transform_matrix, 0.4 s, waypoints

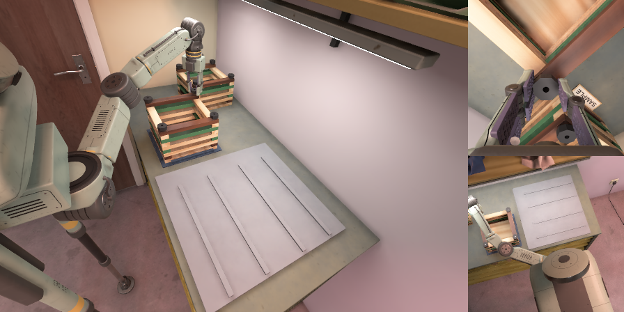R 699 426 192, 0 0 -100, -70 72 0, 32. Base. Camera 357 -448 674, 41 59 -69, 87 -49 10
matrix: -0.716 -0.698 0.001 0.699 -0.698 0.716 0.000 0.426 -0.001 -0.001 -1.000 0.192; gripper: 0.032
base: 0.000 0.000 0.000

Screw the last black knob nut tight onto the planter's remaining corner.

matrix: -0.808 -0.589 0.001 0.699 -0.589 0.808 -0.001 0.426 0.000 -0.001 -1.000 0.191; gripper: 0.043
